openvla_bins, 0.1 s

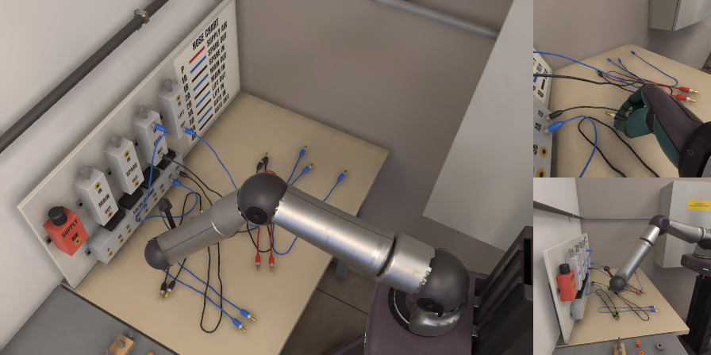R -167 107 1446, -17 -13 98, 97 -20 14, 2, tips 15 34 125, 16 59 125, 7 44 65, -10 42 58, -21 41 53. Base. Camera 1280, 0 -59 -80

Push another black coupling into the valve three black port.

124 124 129 126 121 116 0 128 128 128 128 128 128 128 128 128 128 128 128 128 128 128 128 128 128
